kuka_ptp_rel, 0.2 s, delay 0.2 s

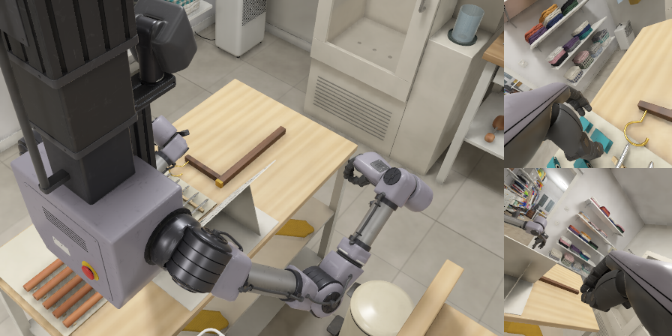R joints 39 27 88 87 -90 -49, 601 -251 1143, 17 47 -87, 29 82 50, 0, tips 13 42 124, 21 52 125, 5 51 125, -12 41 60, -27 38 55. L joints 8 1 98 -34 -88 59, 475 373 921, 1 4 -100, -44 -90 -4, 58, tips 15 -10 124, 24 -83 125, 5 -83 125, -11 -40 66, -27 -37 59. Torso joints 533. Base. Camera -385 -629 2231, 56 40 -73, 63 -78 5

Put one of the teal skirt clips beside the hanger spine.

R: PTP_REL {A1 -0.14, A2 0.03, A3 0.16, A4 0.04, A5 0.05, A6 0.07}
L: PTP_REL {A1 -3.36, A2 4.17, A3 0.44, A4 2.23, A5 -2.15, A6 8.52}
L: GRIP(57.6)
